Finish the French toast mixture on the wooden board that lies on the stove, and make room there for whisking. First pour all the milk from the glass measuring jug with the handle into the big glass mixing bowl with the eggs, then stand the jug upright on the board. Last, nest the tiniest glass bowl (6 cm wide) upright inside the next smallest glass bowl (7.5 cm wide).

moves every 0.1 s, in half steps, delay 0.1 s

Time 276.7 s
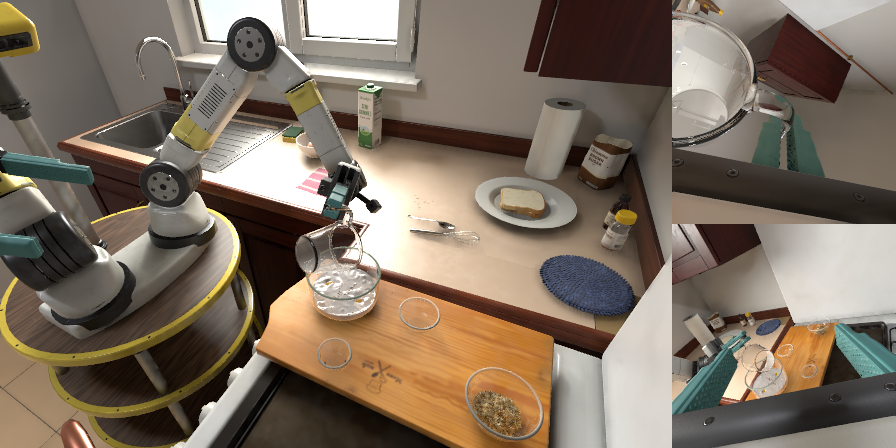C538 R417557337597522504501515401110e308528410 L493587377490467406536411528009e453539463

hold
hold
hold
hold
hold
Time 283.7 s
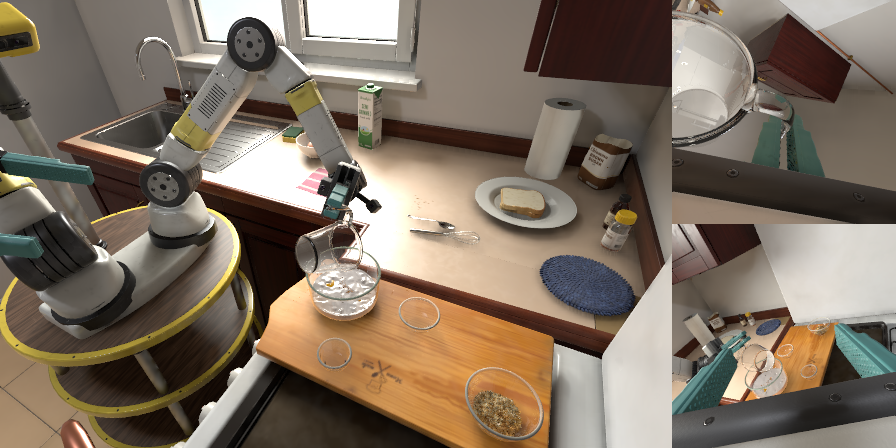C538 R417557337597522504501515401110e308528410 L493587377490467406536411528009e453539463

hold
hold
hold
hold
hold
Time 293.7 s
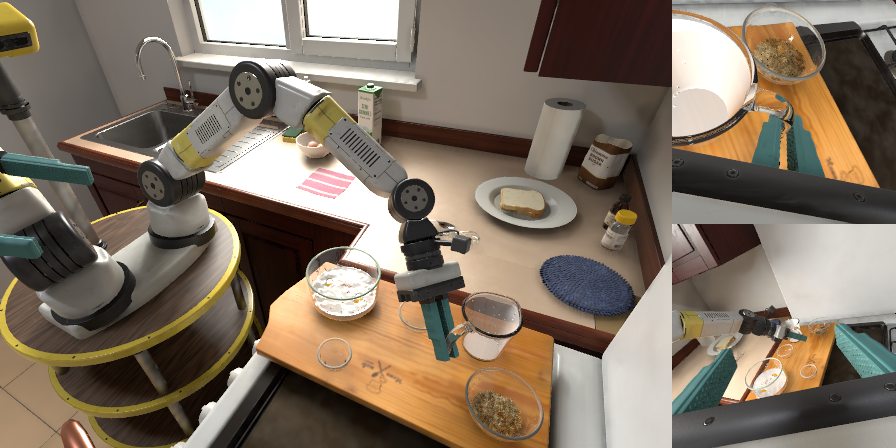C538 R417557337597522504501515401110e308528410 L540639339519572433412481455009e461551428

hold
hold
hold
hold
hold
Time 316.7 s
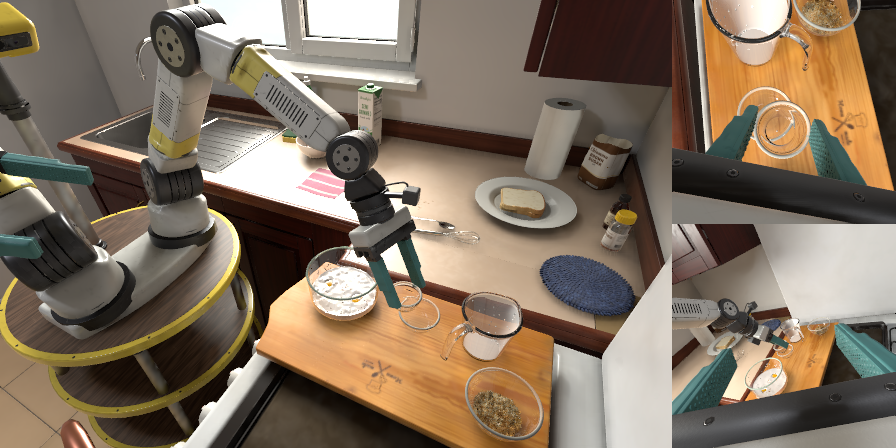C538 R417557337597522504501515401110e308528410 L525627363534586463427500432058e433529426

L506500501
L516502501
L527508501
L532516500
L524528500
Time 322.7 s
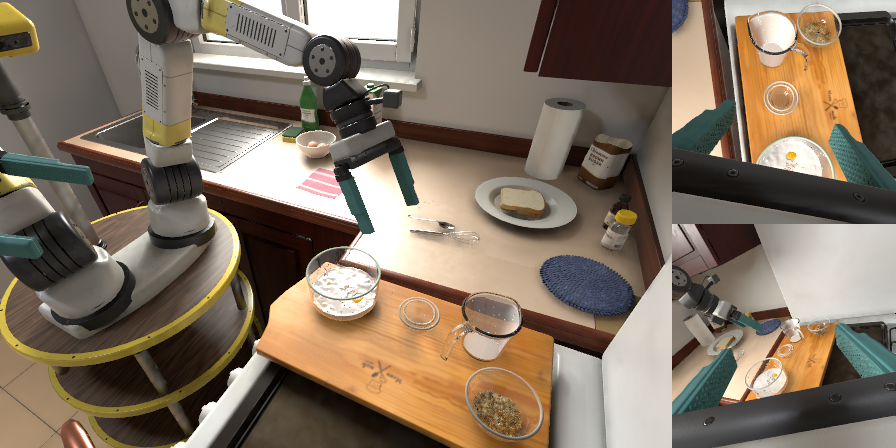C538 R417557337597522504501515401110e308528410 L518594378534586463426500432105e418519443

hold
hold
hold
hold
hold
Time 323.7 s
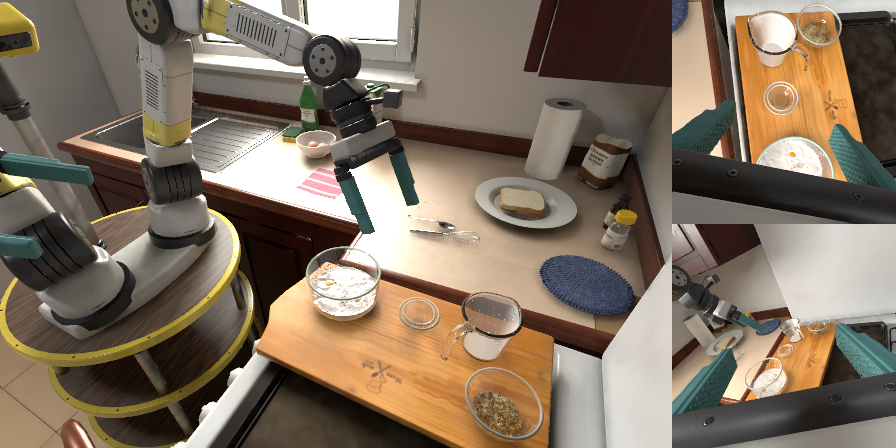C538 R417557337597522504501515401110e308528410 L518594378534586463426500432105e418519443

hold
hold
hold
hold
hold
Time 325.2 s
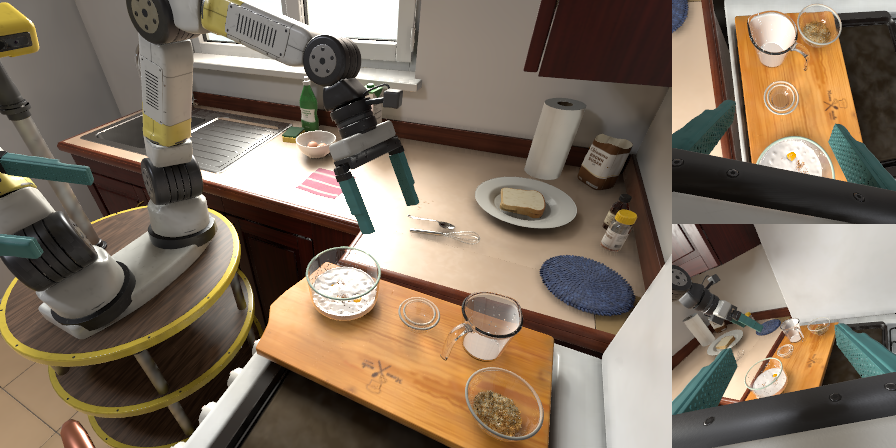C538 R417557337597522504501515401110e308528410 L518594378534586463426500432105e418519443

hold
hold
hold
hold
hold
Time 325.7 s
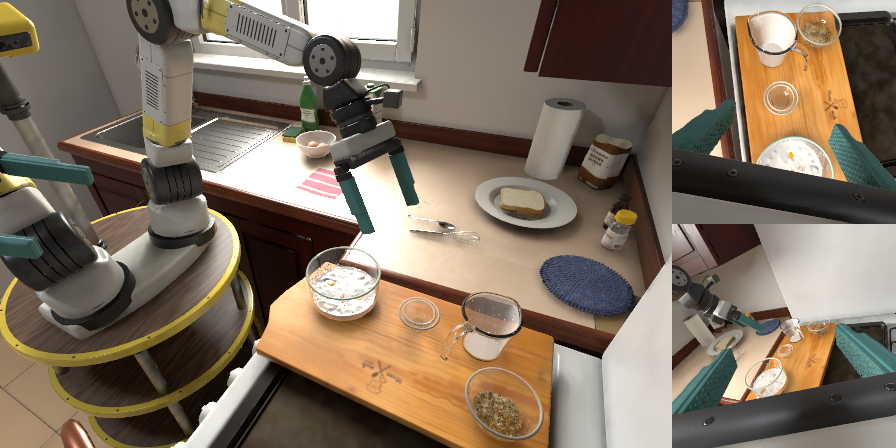C538 R417557337597522504501515401110e308528410 L518594378534586463426500432105e418519443

hold
hold
hold
hold
hold
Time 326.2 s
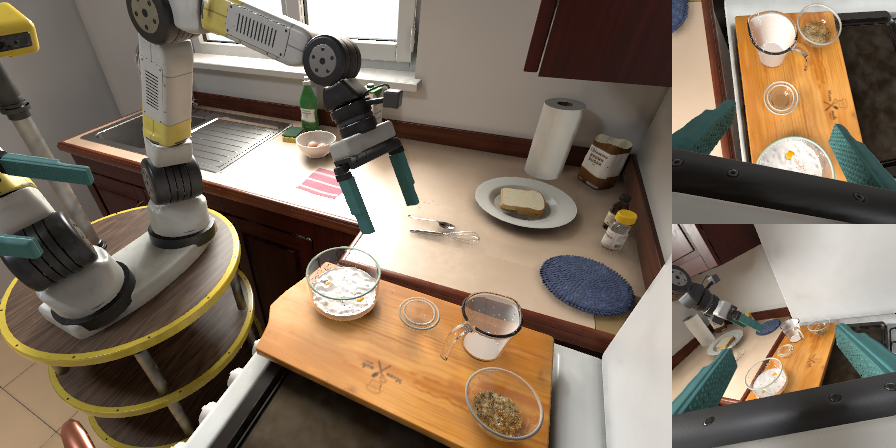C538 R417557337597522504501515401110e308528410 L518594378534586463426500432105e418519443

hold
hold
hold
hold
hold
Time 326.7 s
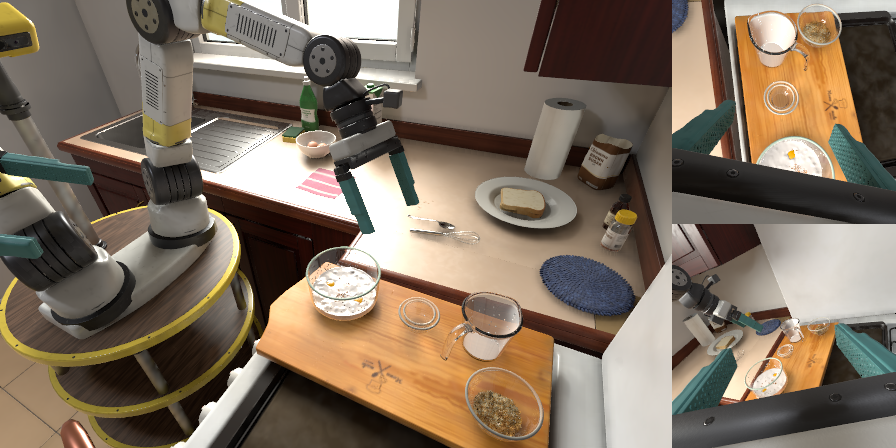C538 R417557337597522504501515401110e308528410 L518594378534586463426500432105e418519443

hold
hold
hold
hold
hold
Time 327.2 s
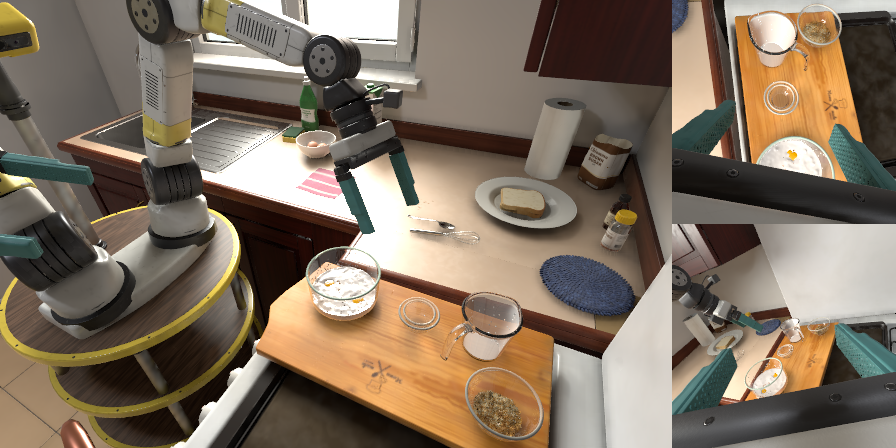C538 R417557337597522504501515401110e308528410 L518594378534586463426500432105e418519443

done
